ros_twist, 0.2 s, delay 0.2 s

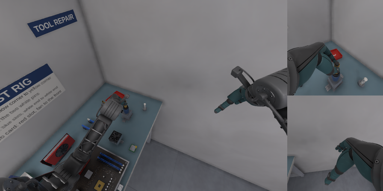R 638 -38 1162, -1 29 -96, 96 -26 -9, 96, tips 15 -12 123, 21 106 124, 4 106 125, -13 107 122. L 514 410 961, 56 -9 -82, -17 -99 0, 5, tips 15 -33 125, 15 -62 126, 7 -44 71, -10 -40 63. Base. Camera 223 47 1526, 53 40 -75, 60 -80 0

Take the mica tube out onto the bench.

right_twist: {linear: {x: 0.000, y: 0.000, z: 0.000}, angular: {x: 0.00, y: 0.00, z: 0.00}}
right_gripper: {position: 0.096}
right_thumb: {thumb_x: 0.000, thumb_y: 0.000, thumb_z: 0.000}
right_index: {index_x: 0.000, index_y: 0.000, index_z: 0.000}
right_middle: {middle_x: 0.000, middle_y: 0.000, middle_z: 0.000}
right_ring: {ring_x: 0.000, ring_y: 0.000, ring_z: 0.000}
left_twist: {linear: {x: -0.002, y: -0.001, z: 0.088}, angular: {x: 0.00, y: 0.00, z: 0.00}}
left_gripper: {position: 0.000}
left_thumb: {thumb_x: 0.000, thumb_y: 0.000, thumb_z: 0.000}
left_index: {index_x: 0.000, index_y: 0.000, index_z: 0.000}
left_middle: {middle_x: 0.000, middle_y: -0.001, middle_z: -0.008}
left_ring: {ring_x: 0.000, ring_y: -0.005, ring_z: -0.003}
cmd_vel: {linear: {x: 0.000, y: 0.000}, angular: {z: 0.00}}
